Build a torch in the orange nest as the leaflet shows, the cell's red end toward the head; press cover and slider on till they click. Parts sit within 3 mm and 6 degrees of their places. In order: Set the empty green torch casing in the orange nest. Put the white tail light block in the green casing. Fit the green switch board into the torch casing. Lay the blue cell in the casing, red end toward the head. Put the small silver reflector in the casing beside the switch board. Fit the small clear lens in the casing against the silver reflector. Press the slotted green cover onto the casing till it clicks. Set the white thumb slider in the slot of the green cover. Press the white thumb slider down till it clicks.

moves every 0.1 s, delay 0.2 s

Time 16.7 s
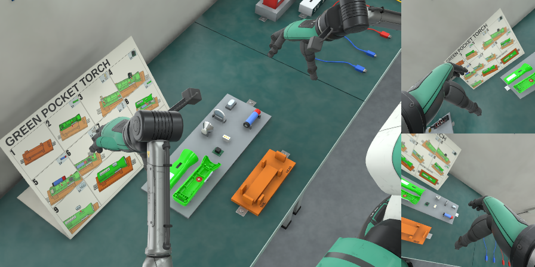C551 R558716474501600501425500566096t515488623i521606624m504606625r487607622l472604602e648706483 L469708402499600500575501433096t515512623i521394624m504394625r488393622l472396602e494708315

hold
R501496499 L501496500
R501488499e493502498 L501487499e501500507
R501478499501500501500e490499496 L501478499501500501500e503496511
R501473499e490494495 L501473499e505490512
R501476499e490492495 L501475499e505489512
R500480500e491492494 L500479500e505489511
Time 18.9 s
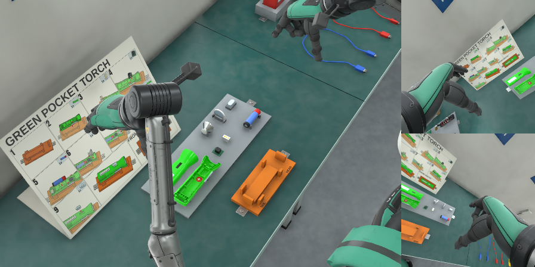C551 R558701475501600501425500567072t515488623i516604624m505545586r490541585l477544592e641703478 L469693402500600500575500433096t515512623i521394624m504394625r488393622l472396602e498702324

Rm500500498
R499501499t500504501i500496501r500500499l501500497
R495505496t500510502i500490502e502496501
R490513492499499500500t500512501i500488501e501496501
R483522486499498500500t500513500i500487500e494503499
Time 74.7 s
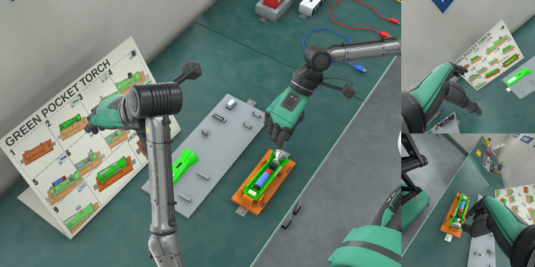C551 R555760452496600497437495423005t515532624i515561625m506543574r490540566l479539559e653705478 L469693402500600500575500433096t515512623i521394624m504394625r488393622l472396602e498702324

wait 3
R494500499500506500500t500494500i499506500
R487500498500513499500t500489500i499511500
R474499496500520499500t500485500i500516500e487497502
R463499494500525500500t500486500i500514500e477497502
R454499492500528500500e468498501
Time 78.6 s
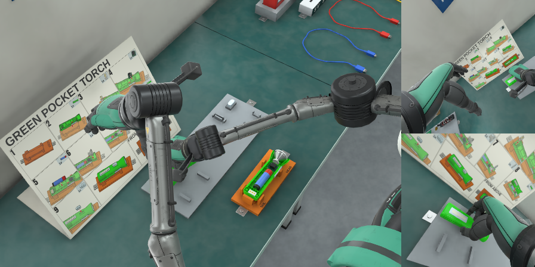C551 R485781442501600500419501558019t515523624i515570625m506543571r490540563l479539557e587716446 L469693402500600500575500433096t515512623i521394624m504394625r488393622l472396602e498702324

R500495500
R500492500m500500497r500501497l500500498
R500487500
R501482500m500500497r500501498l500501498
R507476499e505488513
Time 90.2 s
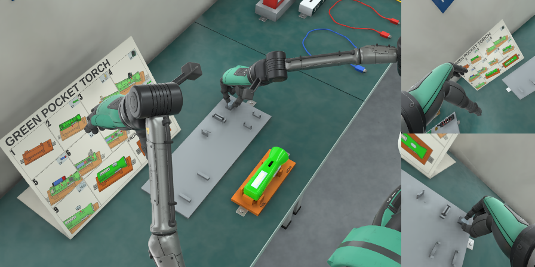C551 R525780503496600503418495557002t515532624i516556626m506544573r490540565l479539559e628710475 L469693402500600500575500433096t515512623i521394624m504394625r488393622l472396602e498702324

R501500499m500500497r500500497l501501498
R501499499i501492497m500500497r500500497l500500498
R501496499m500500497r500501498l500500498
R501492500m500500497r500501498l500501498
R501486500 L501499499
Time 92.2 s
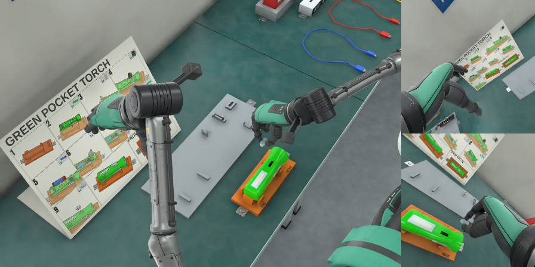C551 R544764454496600503418495558003t515531624i516554626m506544566r490542559l479541553e642706478 L469693402500600500575500433096t515512623i521394624m504394625r488393622l472396602e498702324

R504500490
R501500497
hold
hold
hold
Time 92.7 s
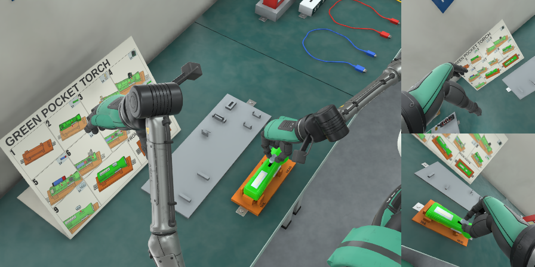C551 R548764444497600503418495558003t515531624i516554626m506544566r490542559l479541553e640708477 L469693402500600500575500433096t515512623i521394624m504394625r488393622l472396602e498702324

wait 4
R500503500
R499506500
R499508500500500501500
R499507501
R500507501
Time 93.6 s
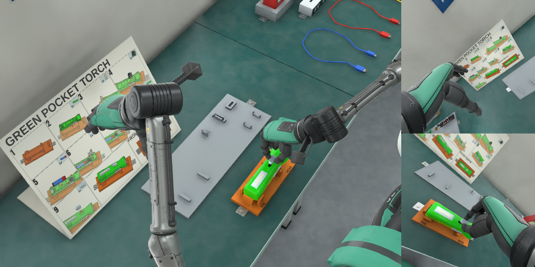C551 R548765444497600503418496558003t515531624i516554626m506544566r490542559l479541553e640709477 L469693402500600500575500433096t515512623i521394624m504394625r488393622l472396602e498702324

R500505500
R500503499
hold
hold
R500501500t501504499i500496499
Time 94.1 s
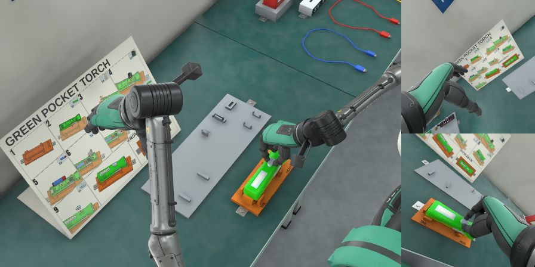C551 R547768444496600503418495558003t515531624i516554626m506544566r490542559l479541553e640710477 L469693402500600500575500433096t515512623i521394624m504394625r488393622l472396602e498702324

Rt500501500i500499500
Rt500499500i500501500
Rt500498500
R501500500t500497500i500501499
R501499500t500497500i500502499
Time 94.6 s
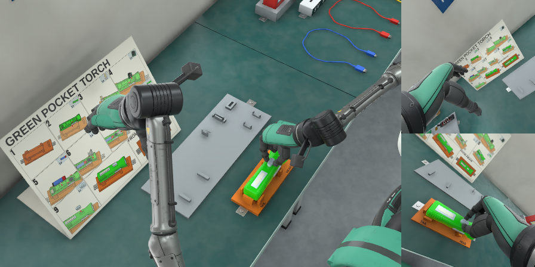C551 R547768444496600503418495558004t514531624i516556626m506544566r490542559l479541553e640711477 L469693402500600500575500433096t515512623i521394624m504394625r488393622l472396602e498702324

R500495500t500494500i499507500m500500501r500500501l500500501
R501492499501500501500t501496500i499509500m500500502r500500503l500498503
R505493496504500504500t501500500i499506500m500500502r500500504
R510496493507499508500t500503500m500500502l500498503
R512498491507499510500t500504500m500500502l501499502e511503499
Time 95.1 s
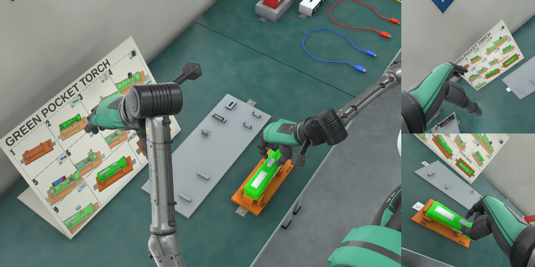C551 R547766444495600504418493557013t515525624i515563625m506544568r490542561l479540555e640710477 L469693402500600500575500433096t515512623i521394624m504394625r488393622l472396602e498702324

R511499491507499510500m500500502r499500502
R507499494505499506500m500500502l500500502
R503500497m500500502
R501500499500500501500m500500502r500499501
R500500500m500500502l500501501
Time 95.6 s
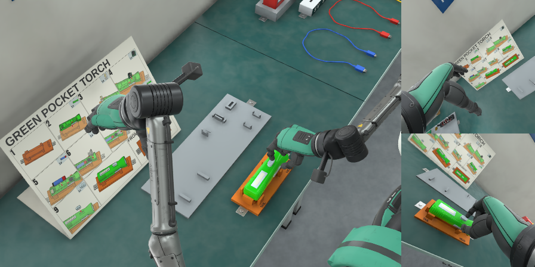C551 R552765441481597515420476555009t515529624i515564625m507544571r490542564l479538558e645712476 L469693402500600500575500433096t515512623i521394624m504394625r488393622l472396602e498702324

Rm500500502r500499501
hold
hold
R500503500
R500506501
R500508501
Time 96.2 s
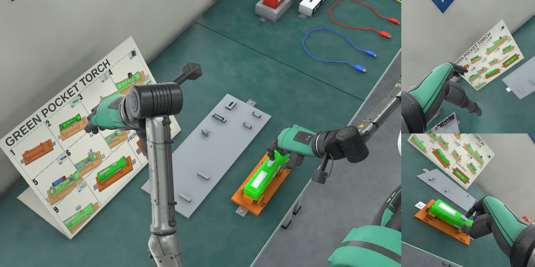C551 R552765441480597515420475555009t515529624i515564625m507544574r490540565l478539560e645712476 L469693402500600500575500433096t515512623i521394624m504394625r488393622l472396602e498702324

R500508500
R500509500
R501512500499500499500
R501515500
R501518500
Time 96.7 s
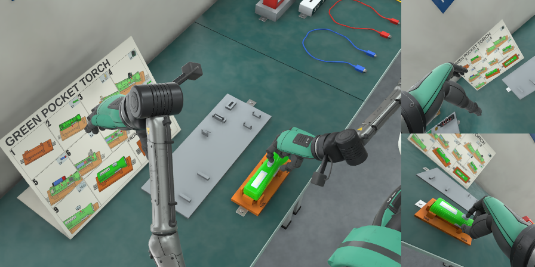C551 R551768441479597515420474555010t515529624i515565625m507544574r490540566l478539560e645713476 L469693402499600500575500433096t515512623i521394624m504394625r488393622l472396602e498702324

R501519500i500500501
R501519500
R501519500
Ri500499501
hold
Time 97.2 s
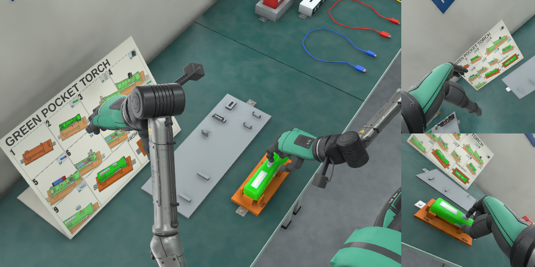C551 R551768441476596516421471554010t515529624i515565625m507544574r490540566l478539560e646714476 L470693401499600500575501433096t515512623i521394624m504394625r488393622l472396602e498702324

hold
R500513500i500498501
R500508501
R499503501i500497501
R499498501e497493502
R500495500
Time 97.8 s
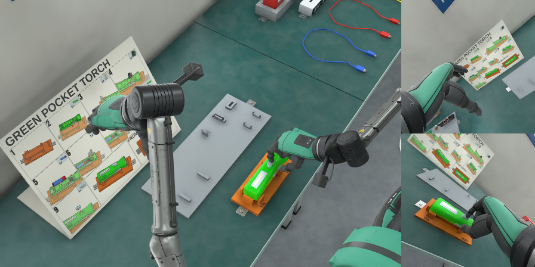C551 R552768441478596516421473555010t515529624i515564626m507544574r490540566l478539560e646714476 L469693402499600500575501433096t515512623i521394624m504394625r488393622l472396602e498702324

R500494500
R500494500i500501499
R500496500
hold
hold
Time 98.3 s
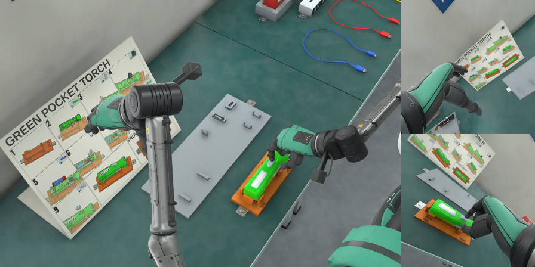C551 R551766441480597514420476555009t515529624i515563626m507544574r490540566l478539560e645712476 L469693402500600500575500433096t515512623i521394624m504394625r488393622l472396602e498702324

hold
R496500503497500494500t500494500i500506500
R491499506493501489500t500489500i500512500
R488498507491502487500t500485500i500515500
R490499506491502488500
R494499504494501492500
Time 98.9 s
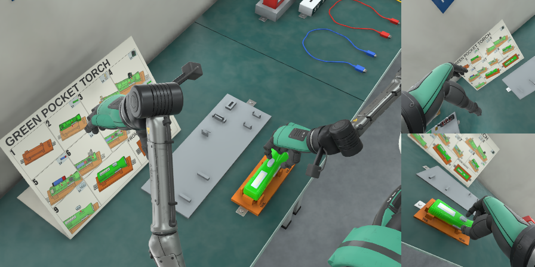C551 R551766442486598511419482555014t515526624i515567625m507544574r490540566l478539560e643710477 L469693402499600500575500433096t515512623i521394624m504394625r488393622l472396602e498702324

hold
R500499500
hold
hold
hold
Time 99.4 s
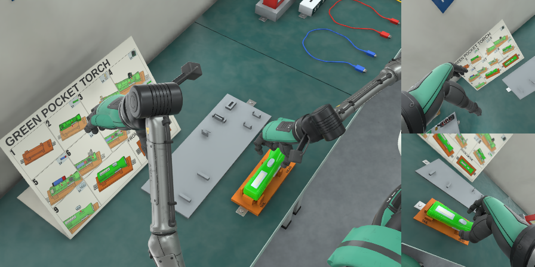C551 R548765444500600501419500558033t515513624i515580625m507544574r490540566l478539560e639709477 L469693402500600500575500433096t515512623i521394624m504394625r488393622l472396602e498702324

R500504500500499500500
R500509500
R500513500
R501515499
R502514499
R502511499e499501500
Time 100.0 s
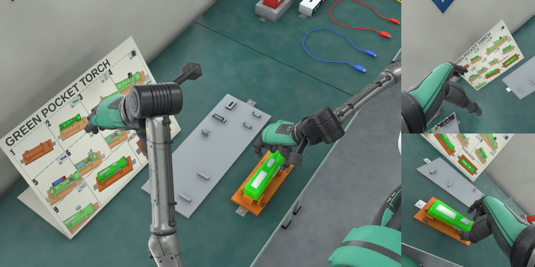C551 R548768443500600501418499557034t515513624i515580625m507544574r490540566l478539560e639710477 L469693402500600500575500433096t515512623i521394624m504394625r488393622l472396602e498702324

R503506498
R503502497
R503500498
R502500499
hold
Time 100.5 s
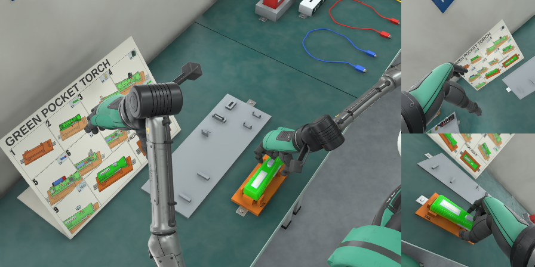C551 R549773443500600501418499557034t515513624i515580625m507544574r490540566l478539560e639711476 L469693402500600500575500433096t515512623i521394624m504394625r488393622l472396602e498702324

hold
hold
R501500499
hold
R502500499
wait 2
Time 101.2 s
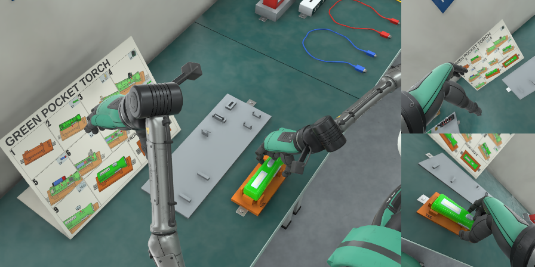C551 R549773442500600501418499557034t515513624i515580625m507544574r490540566l478539560e639711476 L469693402500600500575500433096t515512623i521394624m504394625r488393622l472396602e498702324

hold
hold
R498499501
R496499503
R493499504
R493500505
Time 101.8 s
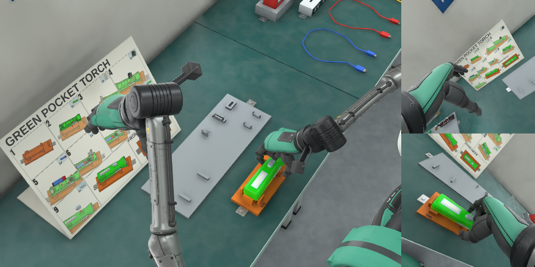C551 R549773442500600501418499557034t515513624i515580625m507544574r490540566l478539560e639711476 L469693402500600500575500433096t515512623i521394624m504394625r488393622l472396602e498702324

R494500504
R495500503
R497499502
hold
hold
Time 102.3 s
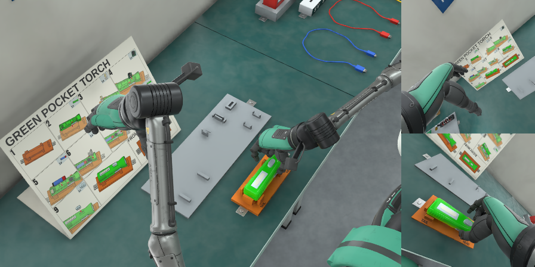C551 R546773444500600501418500557034t515513624i515580625m507544574r490540566l478539560e638711476 L469693402500600500575500433096t515512623i521394624m504394625r488393622l472396602e498702324

R500500500
hold
hold
hold
hold
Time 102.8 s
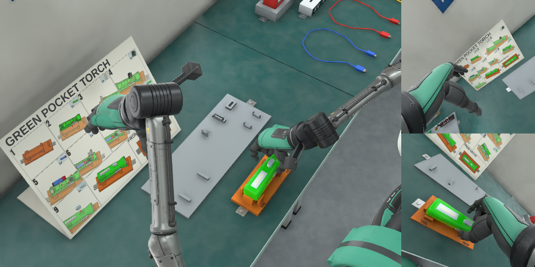C551 R546773445500600501418499557034t515513624i515580625m507544574r490540566l478539560e637711476 L469693402500600500575500433096t515512623i521394624m504394625r488393622l472396602e498702324

hold
hold
hold
hold
hold
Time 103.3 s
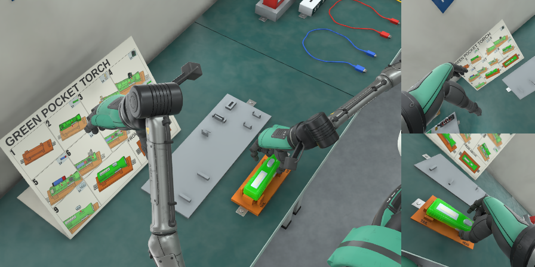C551 R546773445500600501418499557034t515513624i515580625m507544574r490540566l478539560e637711476 L469693402500600500575500433096t515512623i521394624m504394625r488393622l472396602e498702324

hold
hold
R501499499t500496500i500504500
R503498498
R504494497
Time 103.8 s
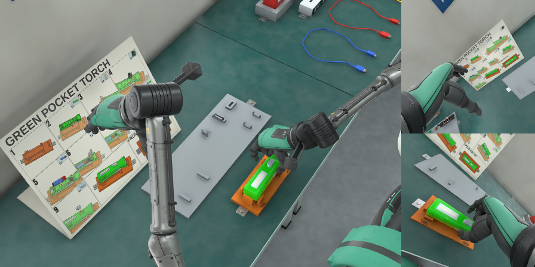C551 R546773445500600501418499557034t515513624i515580625m507544574r490540566l478539560e637711476 L469693402500600500575500433096t515512623i521394624m504394625r488393622l472396602e498702324

R504489497
R503482498
R502479499
R500481499
R499485499
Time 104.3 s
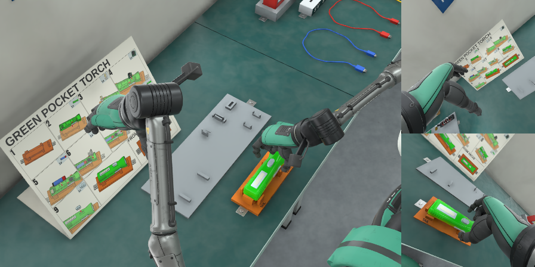C551 R548768443500600501418499557039t515509624i515584625m507544574r490540566l478539560e639710477 L469693402500600500575500433096t515512623i521394624m504394625r488393622l472396602e498702324

R498480497e496490502
R497473496e494487503
R497468496500499500500
R498470496
R498477497
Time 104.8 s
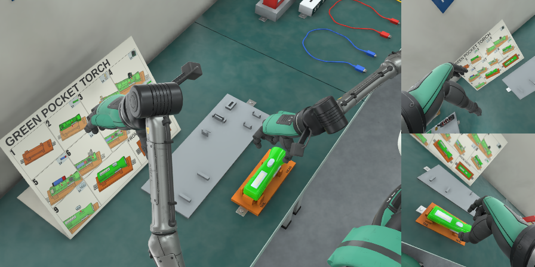C551 R547756442500600501418499557039t515509624i515584625m507544574r490540566l478539560e637705478 L469693402500600500575500433096t515512623i521394624m504394625r488393622l472396602e498702324

R499486498
R499493499
hold
hold
hold
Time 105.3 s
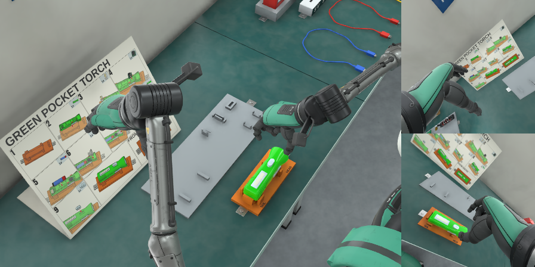C551 R546748441500600501417499556039t515509624i515584625m507544574r490540566l478539560e635702478 L469693402500600500575500433096t515512623i521394624m504394625r488393622l472396602e498702324

hold
hold
hold
hold
hold
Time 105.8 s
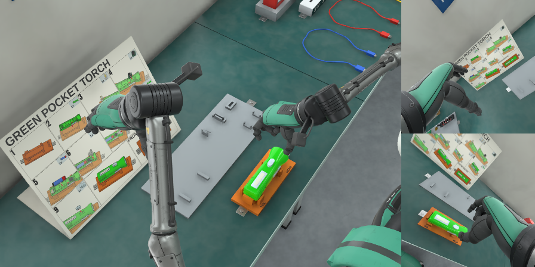C551 R546748441500600501417499556039t515509624i515584625m507544574r490540566l478539560e635702478 L469693402500600500575500433096t515512623i521394624m504394625r488393622l472396602e498702324

hold
hold
hold
hold
hold
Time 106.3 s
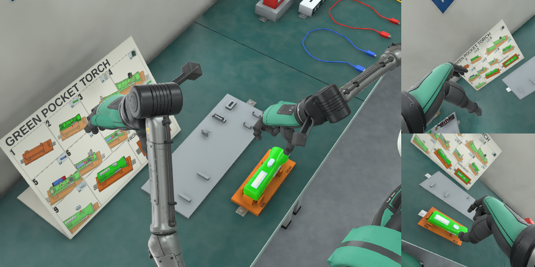C551 R546748441500600501417499556039t515509624i515584625m507544574r490540566l478539560e635702478 L469693402500600500575500433096t515512623i521394624m504394625r488393622l472396602e498702324

done
